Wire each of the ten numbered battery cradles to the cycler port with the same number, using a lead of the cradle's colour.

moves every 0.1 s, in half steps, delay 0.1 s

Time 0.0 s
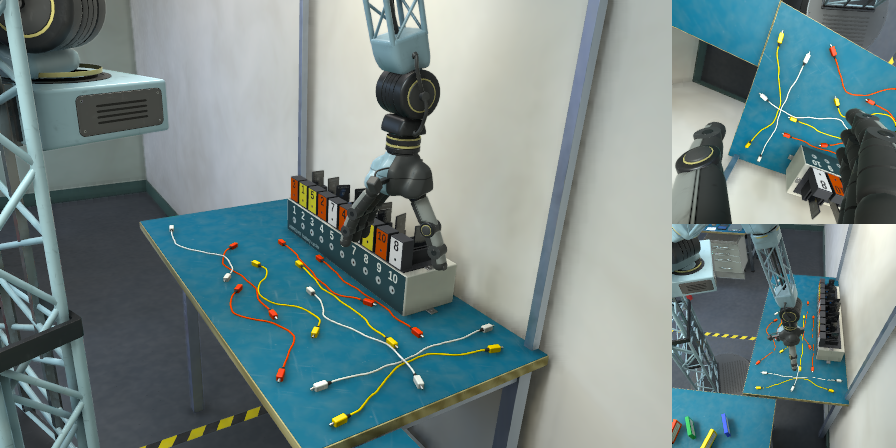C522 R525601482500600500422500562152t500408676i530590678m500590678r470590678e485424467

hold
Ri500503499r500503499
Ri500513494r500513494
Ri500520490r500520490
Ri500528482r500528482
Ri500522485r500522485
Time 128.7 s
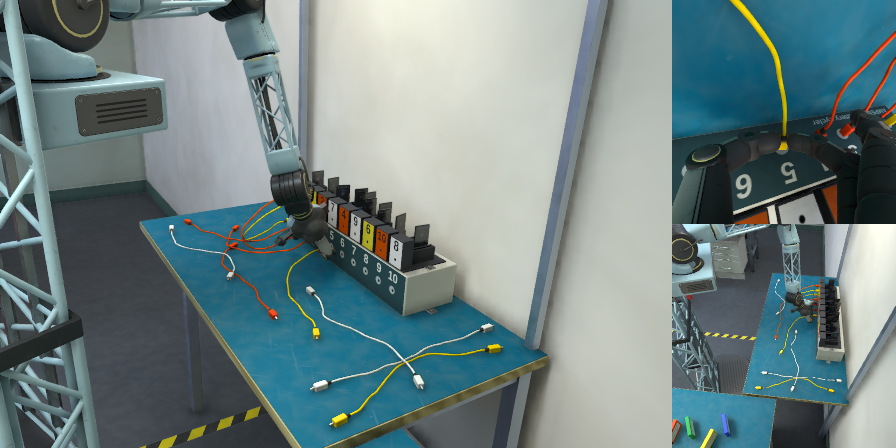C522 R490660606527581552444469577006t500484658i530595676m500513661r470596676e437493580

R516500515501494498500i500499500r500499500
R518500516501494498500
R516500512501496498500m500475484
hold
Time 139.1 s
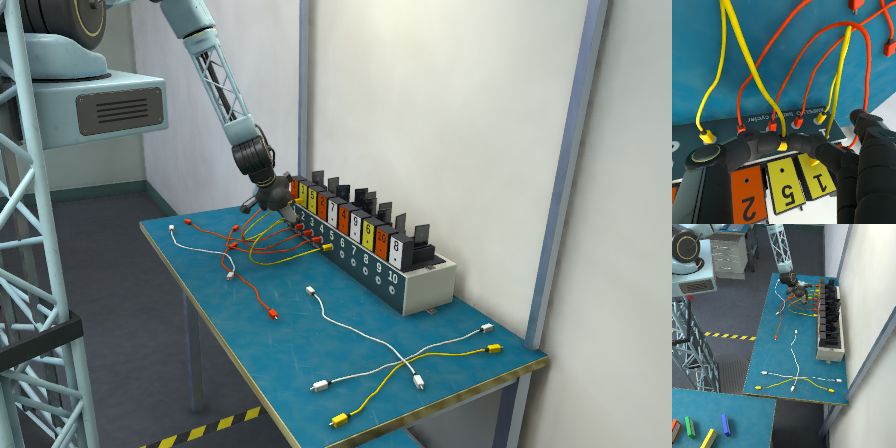C522 R464645626528580553444469577006t500484658i530595677m500513660r470595676e396484589

R509490504500502500500
R519480512
R527472518501504498500
R530474517501504498500
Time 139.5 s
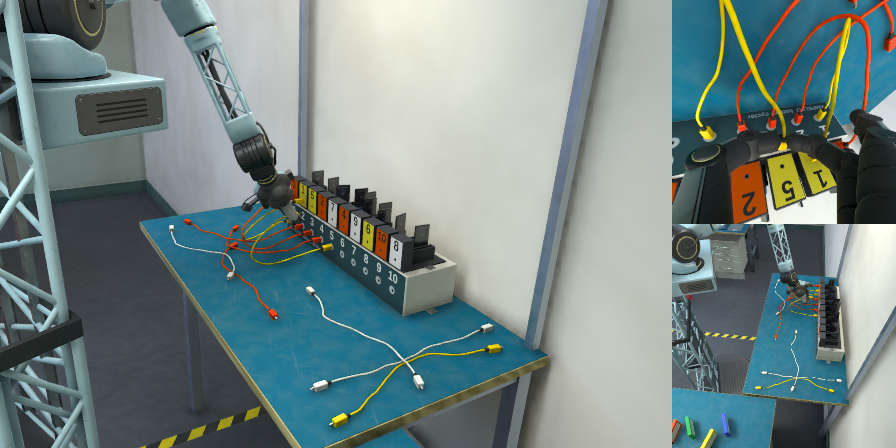C522 R466643627529580553445469577006t500484658i530595677m500513660r470595676e397482589

R530482517
R526490515
R520498510
R512500507
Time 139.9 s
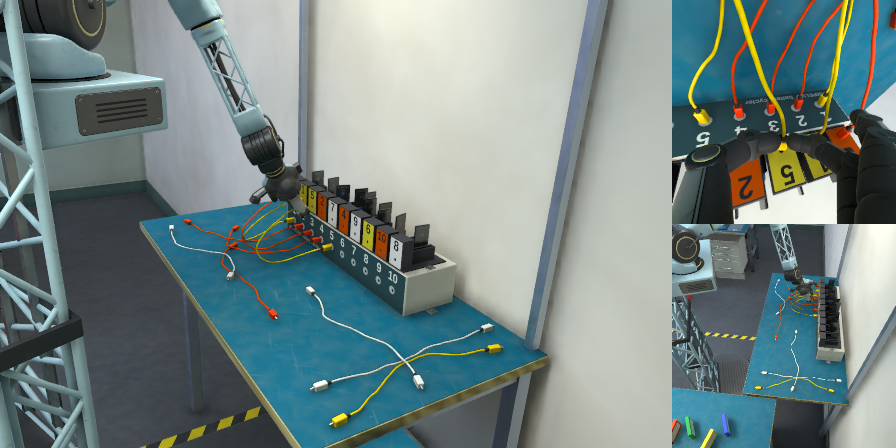C522 R472639630530580552446469578006t500484658i530595677m500513660r470595676e401479588

R508500506
R508500503
R506498502
hold
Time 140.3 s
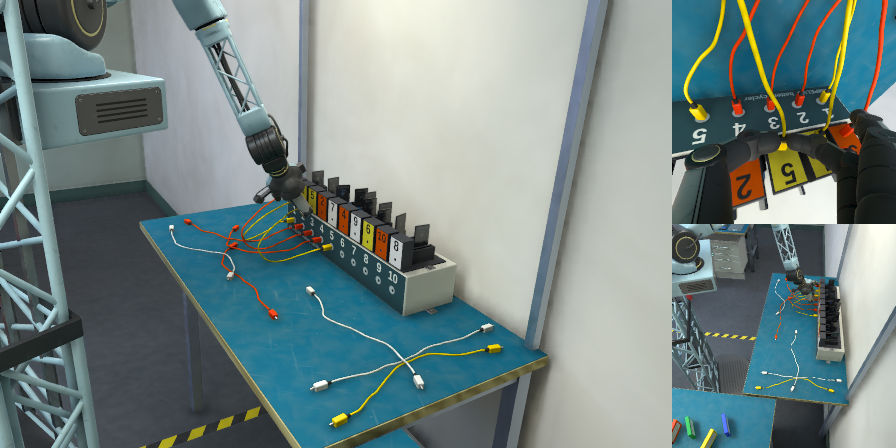C522 R474639631530580552446469578006t500484658i530595677m500513660r470595676e403479588

hold
hold
hold
hold
R506502505501498498500t500512492i500502499m500482489r500502499
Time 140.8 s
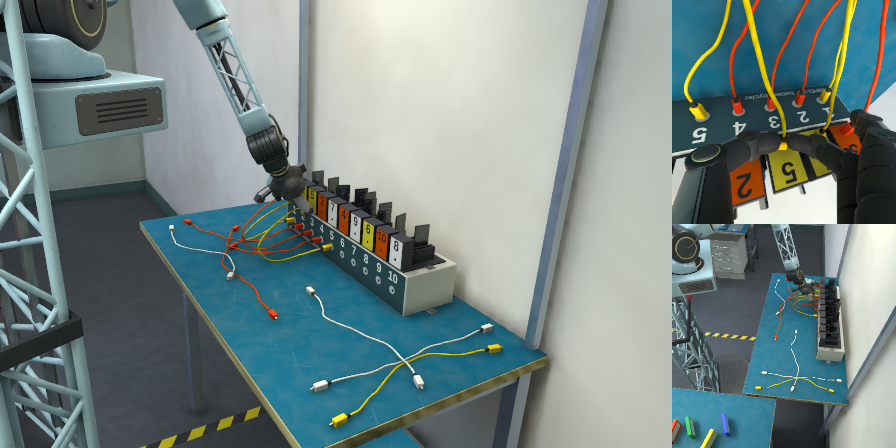C522 R474639631530580552446469578006t500484658i530595677m500513661r470595676e403479588

R510502507501496498500t500515490i500501499m500477485r500501499
R514502511501494498500
R516500515501494498500t500516490i500499500m500476485r500499500
R518500516501494498500
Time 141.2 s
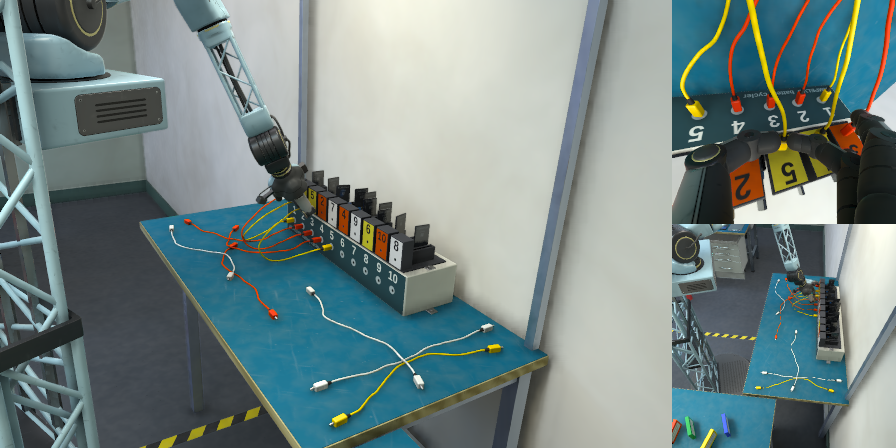C522 R476639632529579554443469576006t500484658i530595676m500513661r470595676e405481588

R516500515501494498500
Rt500515491m500475483
hold
hold
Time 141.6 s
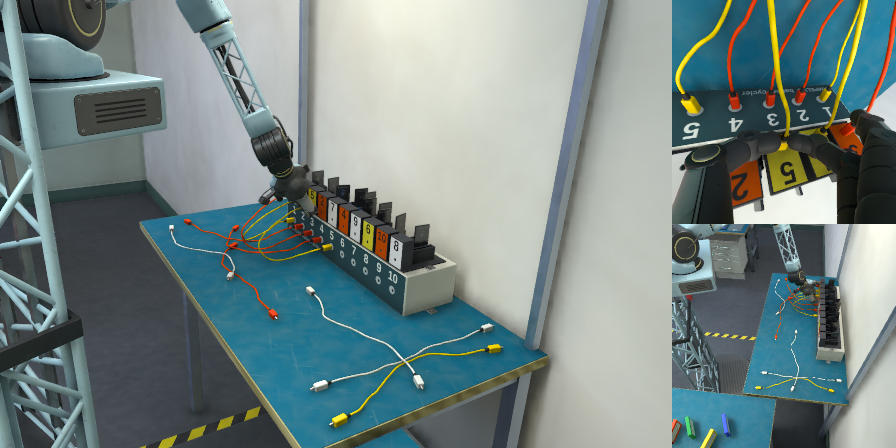C522 R476639633529579555441470575007t500484658i530595676m500514661r470595676e405481588

R505500506t500508496m500486493
R498500503t500500501m500499500
R496500502t500499500m500501500
R496498499500498500500
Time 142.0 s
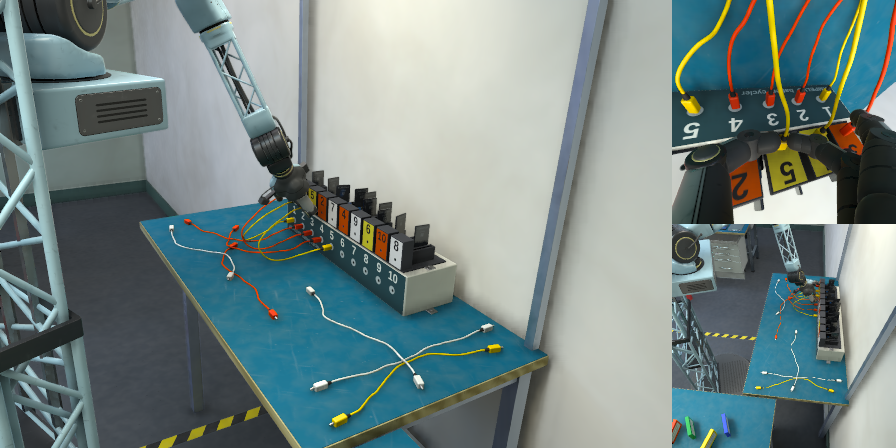C522 R476639633529578555441470575007t500484658i530595676m500514661r470595676e405481588

R492490491t500499499m500502500
R484480481t500498500i500502499m500502500r500502499
R478468466t500497500i500510495m500503500r500510495
R476464452499502502500t500498500i500519489r500519489
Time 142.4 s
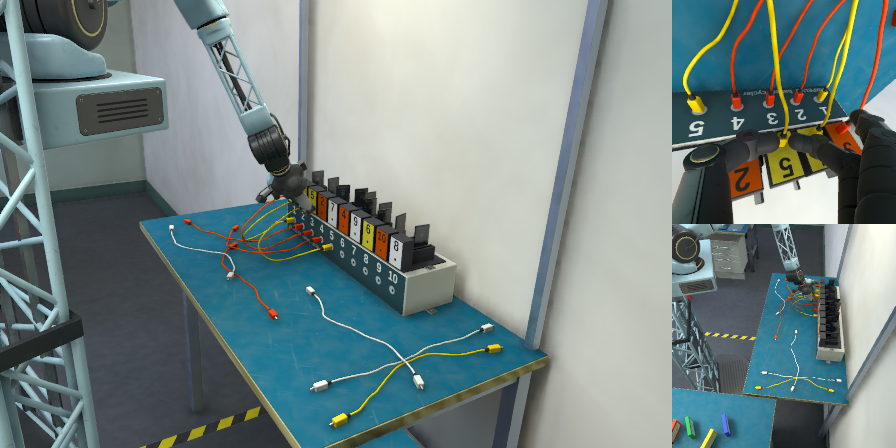C522 R473635629529578555440470574011t500482658i530597675m500516661r470597675e402477587

R470474430496504502500i500520488m500501499r500518490
R460488413494506501500i500518487r500514491e460480500
R451500399494506501500i500512491r500511493e453494503
R449504395493508502500i500508493r500510492e458500503
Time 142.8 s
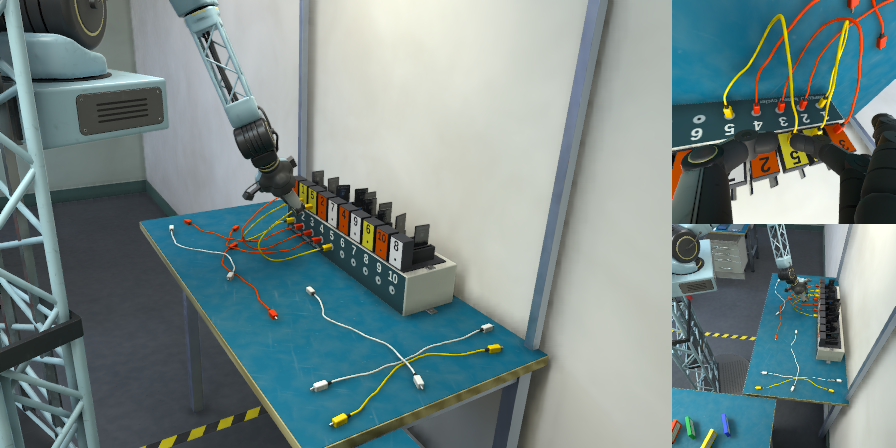C522 R466632615529580552443471577013t500481658i530617663m500517660r470615664e398472587

R453510393493508502500i500505496e465502504
R461510391492508501500e472508504
R474514388492508501500i500502499r500502498e489518504
R489512387493508502500e509522504
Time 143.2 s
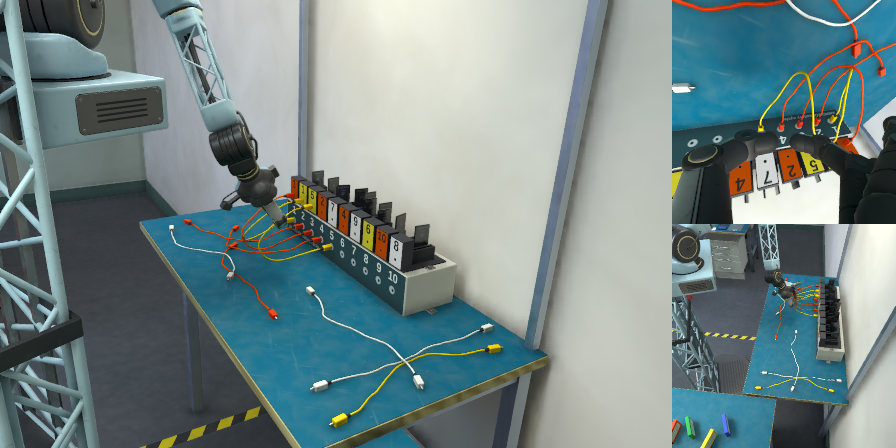C522 R457634593531583547447474581013t500481658i530624657m500517660r470624658e391473588

R509516384493508502500e531530506
R525514386493508502500e548538503
R537514390493506502500e563538502
R547514393493506502500e573542499
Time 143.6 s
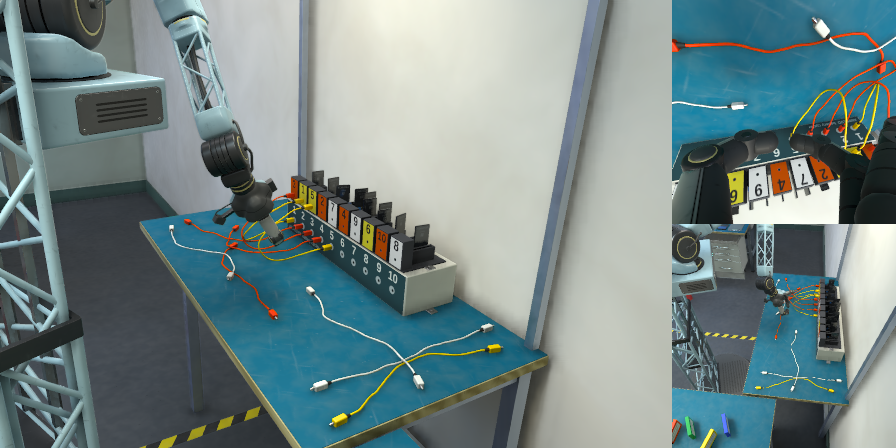C522 R459636570532585542452477585013t500481658i530625657m500517660r470624657e395479588

R557512397495506504500e581544495
R564512401495506504500e590542490
R567514403495504504500
R574512408494504501500
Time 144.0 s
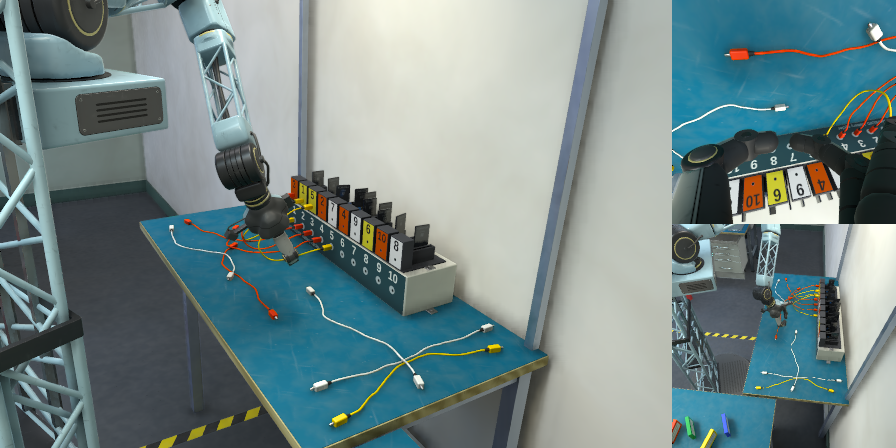C522 R473639546532587537456479588013t500481658i530625657m500517660r470624657e417490587

R577512410494506501500
R579512414496506502500e592540471
R582512417496506502500
R584512421496504502500
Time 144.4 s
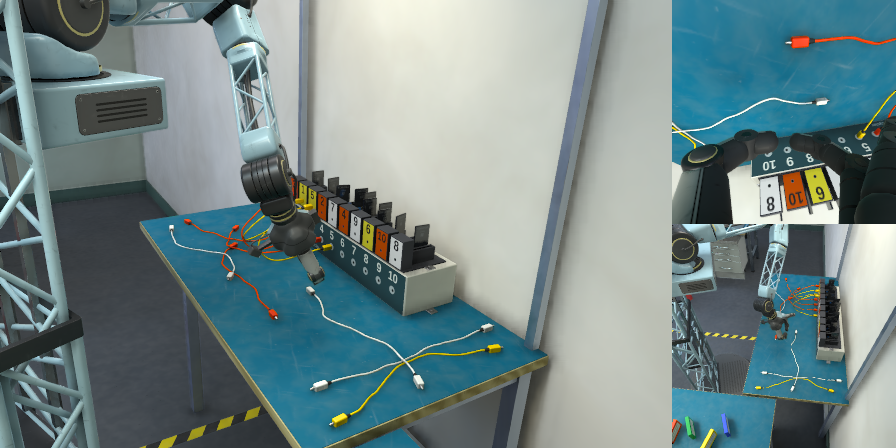C522 R489642528532589533460481590013t500481658i530625657m500517660r470624657e436498581

R589512424494504501500
R594514428494506501500
R596514435496506502500e575524456
R599514441495506504500e573518452
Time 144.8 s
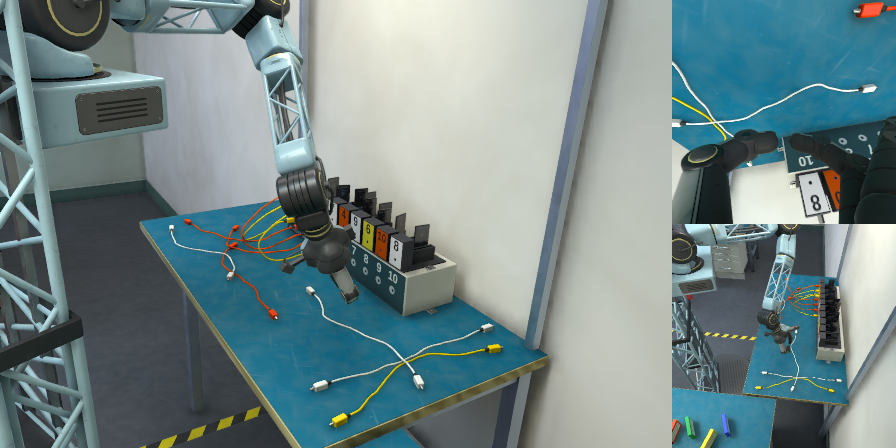C522 R505645515532590529463484591013t500481658i530625657m500517660r470624657e450501574

R604514448493506502500
R609516454494506501500
R611516465494506501500e557510453
R612516474493506502500e551512455
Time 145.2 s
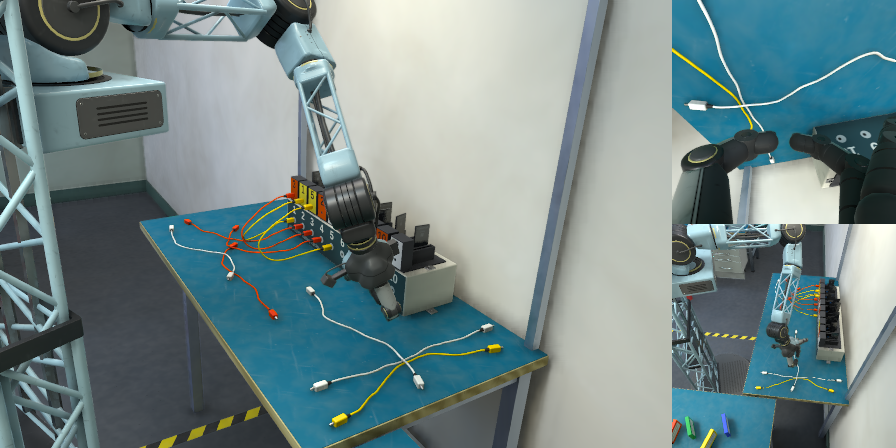C522 R530649503531592525467486593013t500481658i530625657m500517660r470624657e468505561

R614516488495506504500e543514459
R616518494495506504500e545512456
R616518502494506501500e542512457
R615520503494506501500e541518455
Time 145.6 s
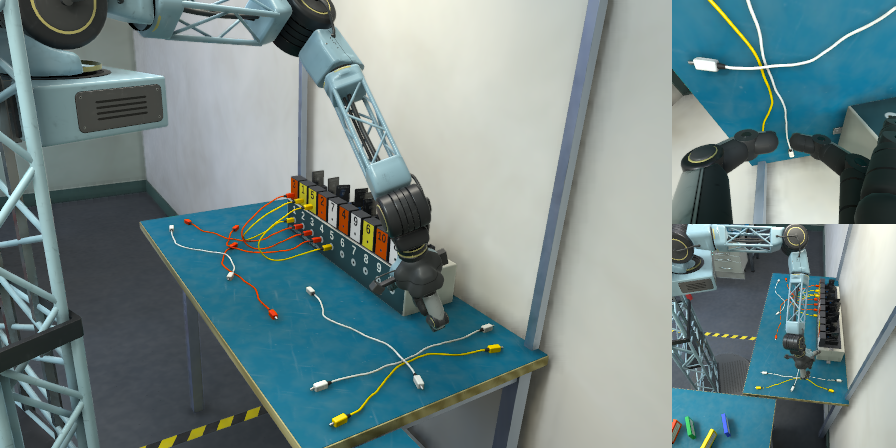C522 R551652501529593520470489595013t500481658i530625657m500517660r470624657e476507554

R612516506494506501500e538524456
R606522505496506502500e532532457
R594522505496506502500
R576522505
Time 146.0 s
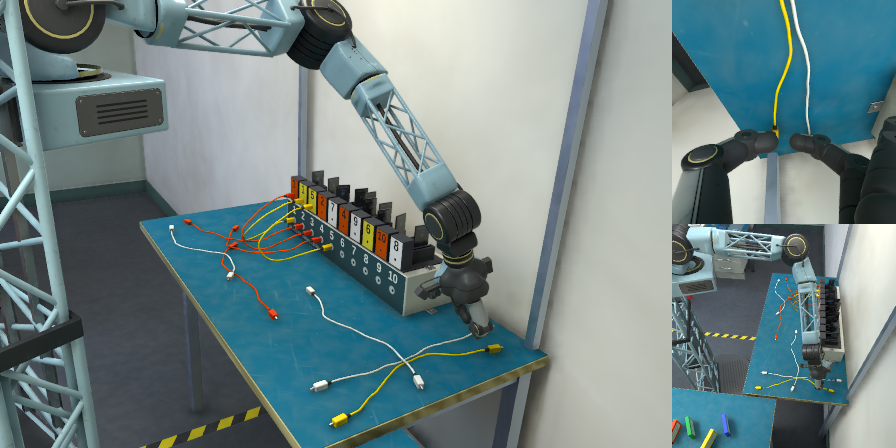C522 R573656502528595516474491596013t500481658i530625657m500517660r470624657e484512544

R546528505498502499500
R523532502
R508522503
R500508503500500500500
